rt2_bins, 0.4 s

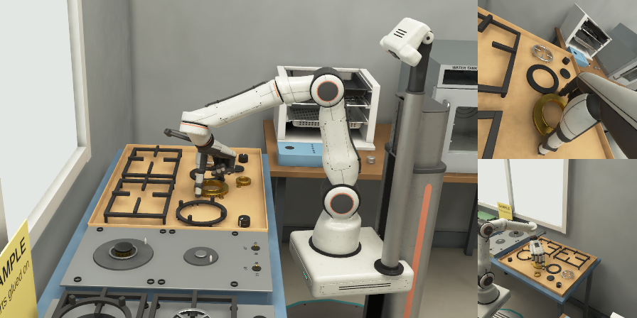R 440 -226 827, 0 1 -100, -64 -77 -1, 92, tips 22 -11 176, 21 141 179, 9 62 105, -14 57 94, -30 55 84. Base. Camera 693 1607 1676, -17 -91 -38, -98 17 3

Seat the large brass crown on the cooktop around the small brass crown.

0 128 128 123 128 128 128 80 128 128 128 128 129 128 128 128 128 128 128 128 128 128 128 128 128 128
